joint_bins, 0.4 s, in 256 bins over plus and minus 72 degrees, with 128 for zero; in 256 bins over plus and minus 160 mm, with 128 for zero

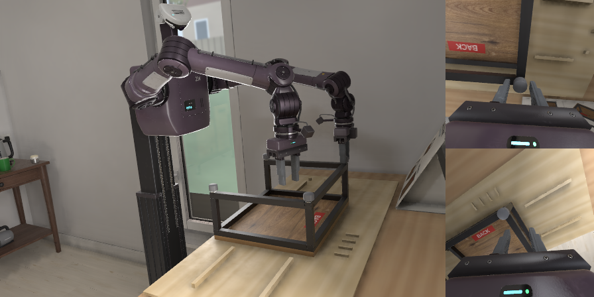R joints 112 24 -131 70 -67 30 -22, 603 -228 246, -1 0 -100, -41 -91 0, 40. L joints 95 16 -115 43 -76 21 119, 647 213 195, 0 0 -100, 0 100 0, 42. Torso joints 856. Base. Camera 996 -1176 564, -53 83 -21, 85 52 -9

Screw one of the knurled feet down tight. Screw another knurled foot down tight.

116 110 126 95 126 137 82 92 126 129 134 127 126 123 187 97 129 128 128 128
